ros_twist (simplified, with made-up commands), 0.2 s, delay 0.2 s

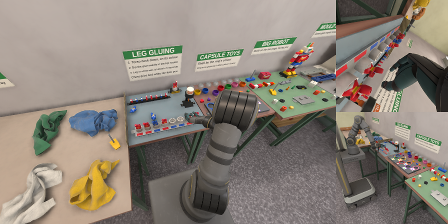R 450 -113 890, 96 -5 -29, 6 100 2, 21, tips 13 16 104, 12 63 105, 5 36 62. Base. Head -15 48. Camera 15 138 1443, 65 -17 -74, -26 -97 0

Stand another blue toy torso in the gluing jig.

twist: {linear: {x: 0.099, y: 0.138, z: 0.002}, angular: {x: 0.38, y: 0.59, z: -0.15}}
gripper: {position: 0.021}
thumb: {thumb_x: 0.000, thumb_y: 0.000, thumb_z: 0.000}
index: {index_x: 0.000, index_y: 0.000, index_z: 0.000}
middle: {middle_x: 0.000, middle_y: 0.000, middle_z: 0.000}
cmd_vel: {linear: {x: 0.000, y: 0.000}, angular: {z: 0.00}}
head: {pan: 0.00, tilt: 0.00}
